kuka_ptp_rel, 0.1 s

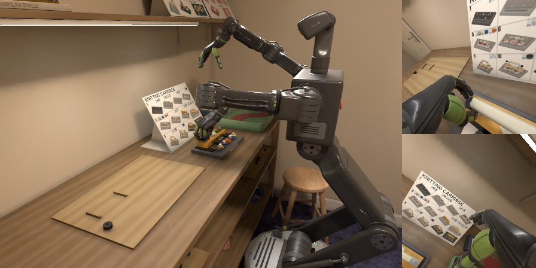R joints 114 35 -78 82 -102 93 -135, 563 -180 384, 0 0 -100, 100 0 0, 96, tips 15 -12 123, 21 106 124, 4 106 125, -13 107 122, -28 104 102. L joints 95 17 -106 106 58 -95 143, 492 50 80, 15 -14 -98, -67 -74 0, 30, tips 15 -24 125, 24 -69 125, 6 -70 125, -10 -40 66, -21 -40 59. Torso joints 369. Base. Camera -41 1133 574, 42 -83 -37, -89 -45 -1

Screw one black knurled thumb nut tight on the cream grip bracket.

L: PTP_REL {A1 -0.01, A2 -0.09, A3 0.00, A4 -0.09, A5 0.19, A6 -0.19, A7 0.17}
